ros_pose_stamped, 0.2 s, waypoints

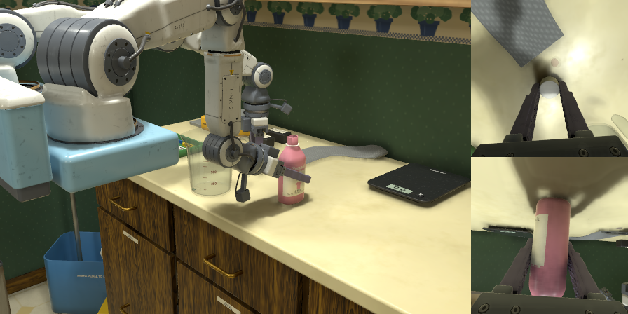R 818 -76 960, 89 -3 -45, 4 100 0, 47. L 870 120 922, 0 0 -100, -43 -90 0, 31. Camera -27 -849 1399, 61 72 -33, 76 -65 -1
right_pose: {position: {x: 0.8184, y: -0.0760, z: 0.9596}, orientation: {x: 0.016, y: 0.852, z: -0.009, w: 0.523}}
right_gripper: {position: 0.0471}
left_pose: {position: {x: 0.8700, y: 0.1197, z: 0.9217}, orientation: {x: 0.975, y: -0.223, z: -0.001, w: 0.000}}
left_gripper: {position: 0.0307}

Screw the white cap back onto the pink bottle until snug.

right_pose: {position: {x: 0.8184, y: -0.0750, z: 0.9609}, orientation: {x: -0.003, y: 0.852, z: 0.003, w: 0.523}}
right_gripper: {position: 0.0408}
left_pose: {position: {x: 0.8715, y: 0.1090, z: 0.9561}, orientation: {x: 0.973, y: -0.231, z: 0.005, w: -0.002}}
left_gripper: {position: 0.0251}
